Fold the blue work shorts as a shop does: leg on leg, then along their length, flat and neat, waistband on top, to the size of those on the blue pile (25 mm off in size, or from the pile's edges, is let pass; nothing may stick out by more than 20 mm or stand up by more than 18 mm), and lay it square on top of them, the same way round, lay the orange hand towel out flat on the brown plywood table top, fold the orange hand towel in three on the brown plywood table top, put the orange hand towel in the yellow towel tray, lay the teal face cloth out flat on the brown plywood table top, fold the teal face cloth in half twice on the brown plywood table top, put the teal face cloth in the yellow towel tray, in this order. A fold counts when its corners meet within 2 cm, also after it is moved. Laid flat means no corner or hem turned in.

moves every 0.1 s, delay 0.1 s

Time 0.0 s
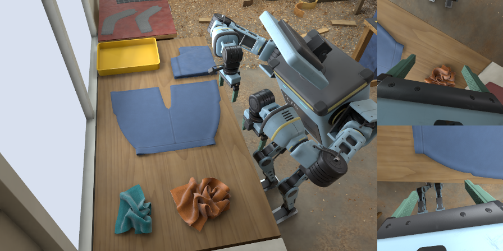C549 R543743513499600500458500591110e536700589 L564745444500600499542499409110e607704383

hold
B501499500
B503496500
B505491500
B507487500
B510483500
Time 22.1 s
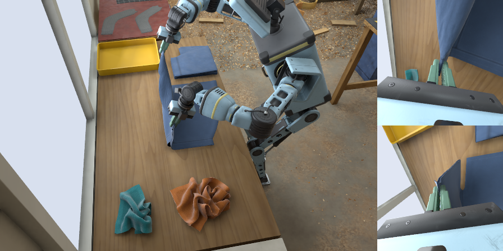C549 R462735585458591494589542516004e529699650 L480763478459591493590541515008e568717443

hold
hold
hold
hold
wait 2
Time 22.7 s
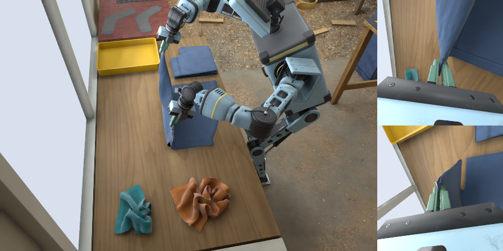C549 R462735585458591494589542516004e529699650 L480763478459591493590541515008e568717443

hold
hold
R506500500 L504500499500500501500
R514500501 L509500499
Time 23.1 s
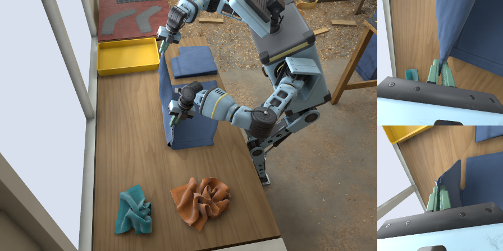C549 R462735585458591494589542516004e529699650 L480763478459591493590541515008e568717443

R522500502 L515501498500499502500
R527501502 L518502497499499503500
R529503502 L519503497499499504500
R528503503 L518503498500499503500
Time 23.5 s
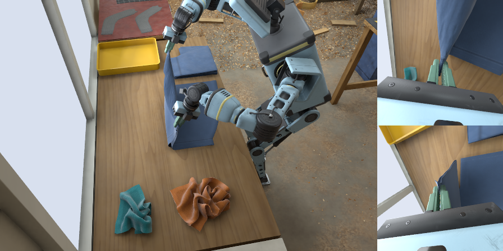C549 R471736585458591494589542516004e530698655 L486763477456590492588545516008e574718439

R527504504 L517504499500499503500
R527505504 L516504500499500503500
R526507504499500499500 L516505501499500503500
R526508504 L515505502499499504500
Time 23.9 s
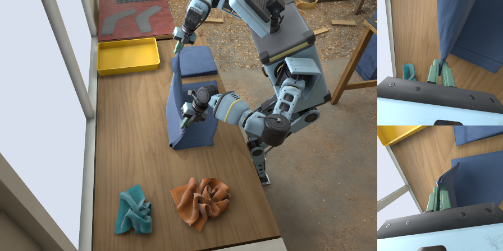C549 R483738587458590493589543516004e532698662 L493765477452587491586549516008e581720435

R526511505 L514507502499499504500
R524513505e504500510 L514508502499500503500
R524516505 L514509502499500503500
R524516505 L513510503499500504500
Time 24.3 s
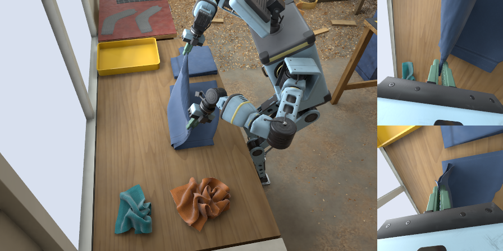C549 R494742588458591493589542515004e534699667 L500768478447584489583554516008e587722433

R523518505500501500500 L513510503500500504500
R522518505 L512510502500499503500
R521518504 L512511501499499502500
R520518504 L512511502499500502500
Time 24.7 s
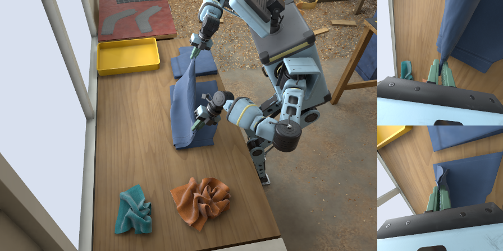C549 R504750590458590493589543514004e535701671 L505772479442581489579559516008e591724431

R520519504500501500500 L512511502499500503500
R520520504 L511511502500500503500
R519521504e499506500 L510511501500499502500
R518522504500500501500e499506500 L510512501499499502500
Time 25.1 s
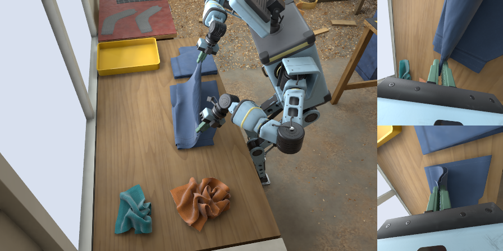C549 R512758592457590493589543513004e534704673 L510777480439578488577562516008e595726430

R517522503 L509512502499500502500
R517523503500500501500 L510513502
R516521503500501502500 L509512501
R515523504500501503500 L508513501500499500500
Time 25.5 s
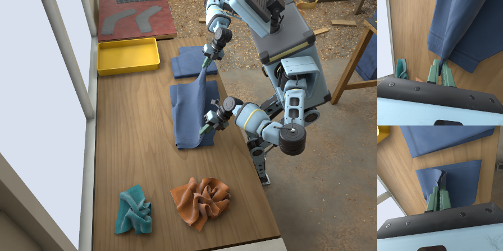C549 R520768593456589493588545513004e533708673 L515782481437577487575564516008e598727430

R514524503500500503500 L507513501
R513525503500500503500 L507513501
R511525502500501503500e495516492 L506513501
R509525502500501504500e495517491 L505513501
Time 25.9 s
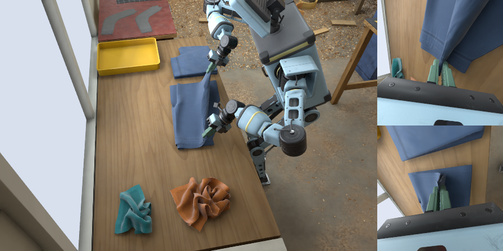C549 R526779594452587493586549513004e531715671 L518787481437577486575564516008e599729430

R507525502499501505500e496520491 L504512501
R506526502499500505500e496520494 L503512500
R503520501499500504500 L502509500
R502515500500500503500 L501507500
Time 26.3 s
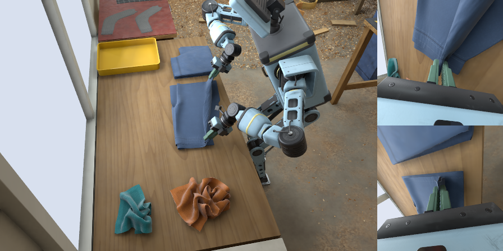C549 R529790595446584493583555511004e529723667 L520793482437577486575564516008e598730430

R501509500 L500504500
R500503501500500501500
R500500501
hold
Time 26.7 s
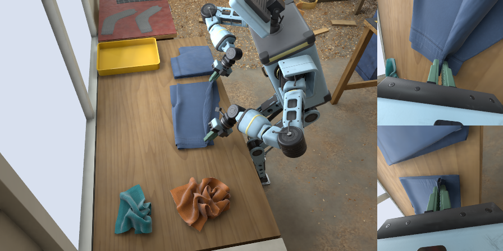C549 R529794595443582492581557511004e529727666 L520795482437577487575564516008e598731430

hold
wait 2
R499493500501500498500 L499498499500499500500
R497485500501500497500 L499495499
R493477499501501495500 L497492500500500499500e497493500
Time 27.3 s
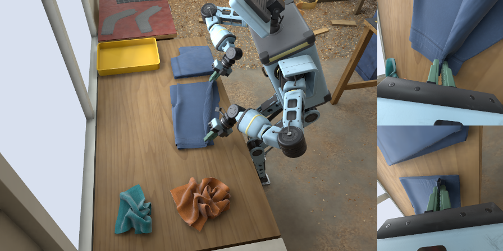C549 R529793595444583492582556511004e529726666 L520795482437577486575564517008e598731430

R491473498501501493500 L496490499500500498500e497493500
R488471498501500493500 L494489499
R487472498501500493500 L493489498501499499500
R485472497501500495500 L492487498501500498500
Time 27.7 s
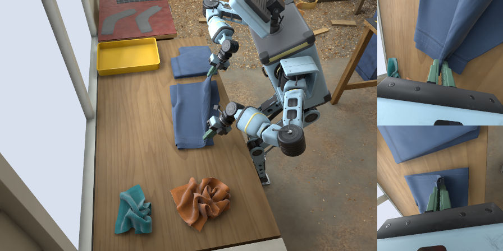C549 R526782594452587494587549511004e531717670 L518791482439578486576563517008e597729430

R483474496500499497500e504481504 L491487498
R480476497500499498500 L489487499500500498500
R478477496 L487485498500500498500
R476479496 L485485498500501497500
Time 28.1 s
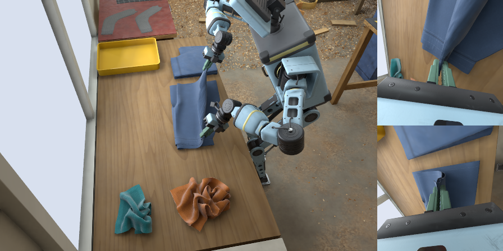C549 R519770593457590494589543512004e533709672 L514785481441580487578560518008e595726430

R475478495 L484485497501501497500
R474478495500499500500 L484485497
R473479495 L485485497500500498500
R474480495 L485486497500500498500
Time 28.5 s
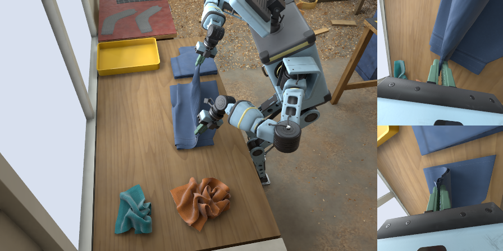C549 R508761591458590494590543513004e533705671 L508778480444582488580557517008e591724431

R475479495 L485488498501501498500
R474479495501499500500e500488492 L484488497501501498500
R474479495e499490490 L485488497500500498500
R474479495e498493489 L485489498500500498500
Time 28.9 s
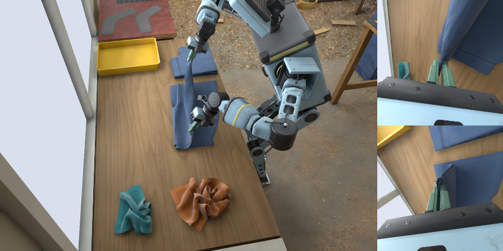C549 R497752589458591494590542514004e533702668 L501773478447584489582554517008e587723433

R474480495e498494490 L484489498500501498500
R473482495e498495490 L485491497500501498500
R472484495e497497488 L485491497501500498500
R471487495500499501500e496497485 L485491497501500498500
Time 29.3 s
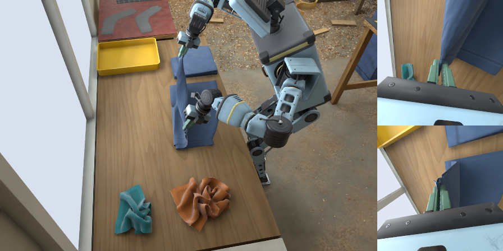C549 R485743587459591494590542514004e532699663 L494768477450586490584551516008e582721435

R471488495 L485492497
R470489494499499500500 L485493498500500498500
R470491494500499500500 L486494498
R474493495500499501500 L488495498500500499500
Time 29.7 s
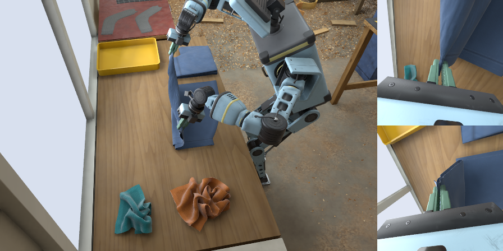C549 R472738585459591493590542515004e530698656 L488765476452587491586549517008e577720437

R482496497 L492497499500500499500
R491498499 L496498499
hold
hold
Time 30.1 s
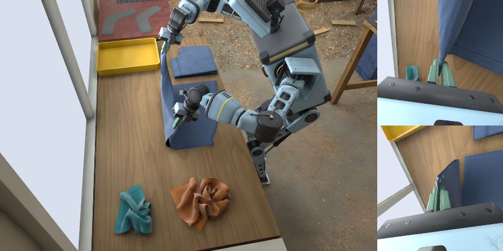C549 R464736583459591493589542516004e529699650 L484763476454588491587547517008e574719439

hold
hold
hold
hold
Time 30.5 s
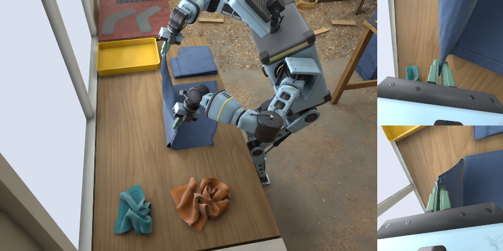C549 R464736583458591493589542516004e529699650 L484763476454588491587547517008e574719439

hold
hold
hold
hold
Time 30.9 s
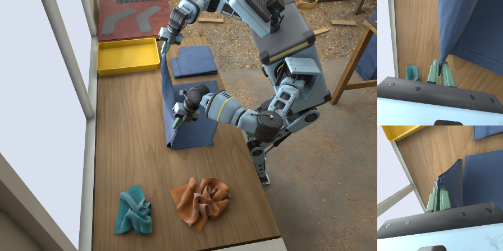C549 R464736583458591493589542516004e529699651 L484763476454588491587547517008e574719439

hold
hold
hold
hold
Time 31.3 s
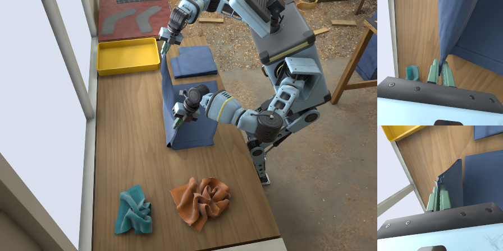C549 R464736583458591493589542516004e529699651 L484763476454588491587547517008e574719439

hold
hold
hold
hold
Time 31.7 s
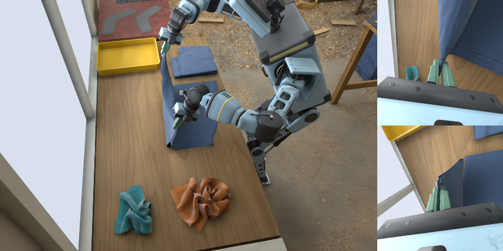C549 R464736583458591493589542516004e529699651 L484763476454588491587547517008e574719439

hold
hold
hold
hold
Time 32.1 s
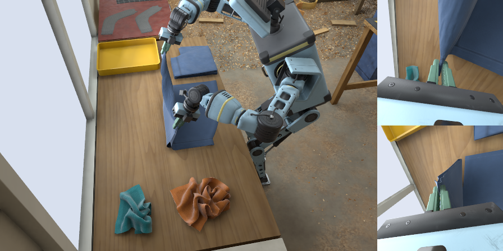C549 R464736583458591493589542516004e529699651 L484763476454588491587547517008e574719439

R503504500 L503502501500500501500
R508509501 L507505502500501502500
R513515502 L510508502500501503500
R516517503 L512510502499500503500
